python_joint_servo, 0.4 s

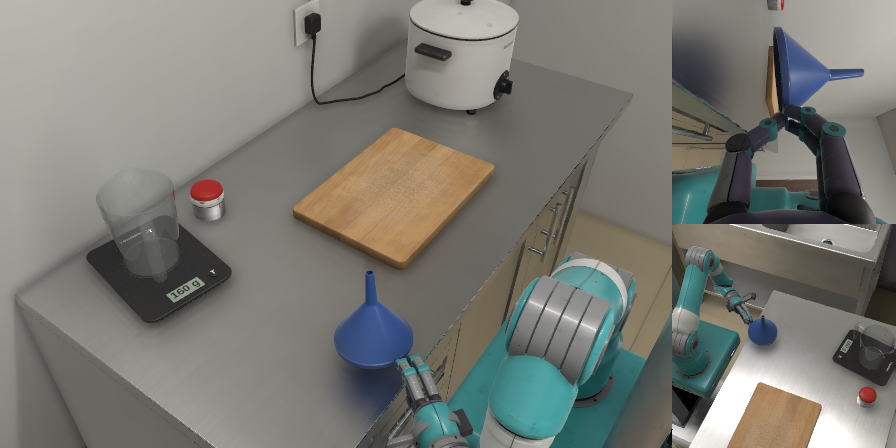R joints -93 48 117 -94 123 124, 223 205 968, 80 -60 1, 2 4 100, 0, tips 0 -4 121, 10 7 122, -10 7 123. Torso joints 528. Camera -21 695 1694, 45 -61 -65, -80 -60 0
arm.servo_j([-1.625, 0.843, 2.051, -1.642, 2.153, 2.156])
arm.gripper.move(0.000)
arm.move_thumb(0.000, -0.004, 0.121)
arm.move_index(0.010, 0.007, 0.122)
arm.move_middle(-0.010, 0.007, 0.123)
torso.move(0.528)

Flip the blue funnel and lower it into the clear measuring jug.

arm.servo_j([-1.519, 0.705, 2.153, -1.897, 2.133, 1.749])
arm.move_thumb(0.000, 0.019, 0.106)
arm.move_index(0.010, -0.011, 0.113)
arm.move_middle(-0.010, -0.012, 0.113)
